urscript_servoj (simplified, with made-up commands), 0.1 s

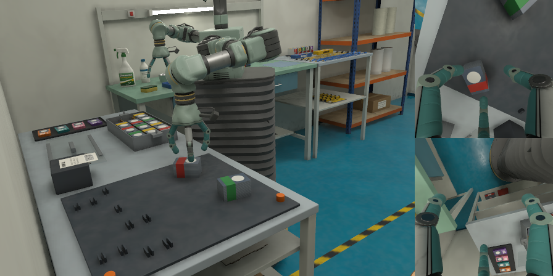R joints 100 48 -82 126 -117 121 133, 385 -203 200, 0 0 -100, 10 100 0, 142, tips 0 -82 147, 71 41 147, -71 41 147. L joints 79 131 -90 102 -113 96 46, 52 674 100, 0 0 -100, -25 97 0, 81, tips 0 49 147, 42 -25 146, -42 -24 147. Torso joints 316. Base. Camera -182 1588 478, 18 -92 -34, -98 -16 -8
right: servoj([1.7420, 0.8394, -1.4352, 2.1939, -2.0500, 2.1143, 2.3223])
right: rq_move(0)
right: set_thumb([0.000, -0.082, 0.147])
right: set_index([0.071, 0.041, 0.147])
right: set_middle([-0.071, 0.041, 0.147])
left: servoj([1.3768, 2.2908, -1.5730, 1.7828, -1.9809, 1.6727, 0.8006])
left: rq_move(109)
left: set_thumb([0.000, 0.049, 0.147])
left: set_index([0.042, -0.025, 0.146])
left: set_middle([-0.042, -0.024, 0.147])
set_torso([0.316])
set_base([0.000, 0.000, 0.0000])

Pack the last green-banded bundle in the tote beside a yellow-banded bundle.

right: servoj([1.7390, 0.8398, -1.4369, 2.1949, -2.0522, 2.1120, 2.3236])
left: servoj([1.3749, 2.3347, -1.6178, 1.5696, -1.9338, 1.6533, 0.6721])
left: rq_move(108)
left: set_middle([-0.041, -0.024, 0.147])
